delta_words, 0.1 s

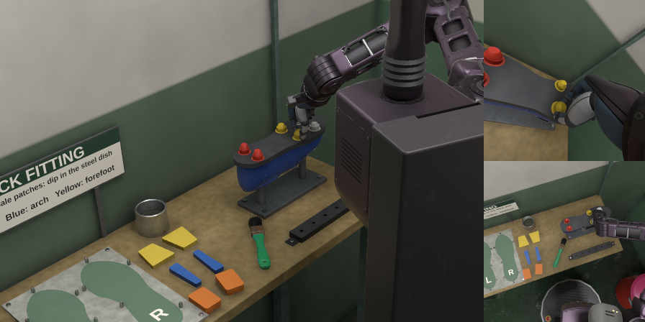R 91 798 1481, 0 100 -1, -41 0 91, 9, tips 13 24 104, 13 54 105, 5 37 53, -8 33 48, -18 34 44. Base. Camera 959, -2 50 86, 100 5 0

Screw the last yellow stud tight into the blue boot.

R down 1 near 1 cw 29 close 9t501509497i502488496m500500500r500501499l500500500 B500500500
